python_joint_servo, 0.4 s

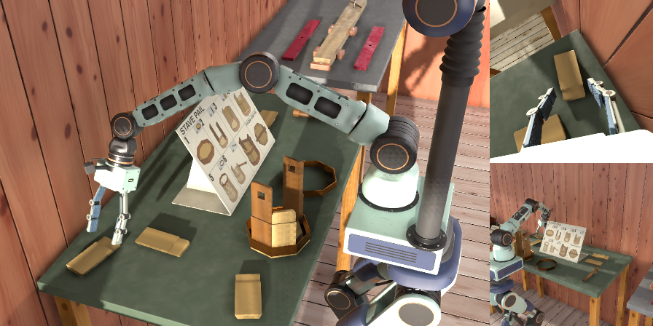R joints -4 60 22 61 8 49 112, 685 294 875, 11 46 -88, 97 -23 0, 77. Torso joints 320. Base. Camera -91 1204 1856, 32 -76 -57, -93 -37 -3
arm.servo_j([-0.067, 1.041, 0.391, 1.058, 0.133, 0.852, 1.956])
arm.gripper.move(0.077)
torso.move(0.320)
base.move(0.000, 0.000, 0.000)

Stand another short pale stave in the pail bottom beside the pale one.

arm.servo_j([-0.069, 1.057, 0.389, 1.065, 0.134, 0.830, 1.946])
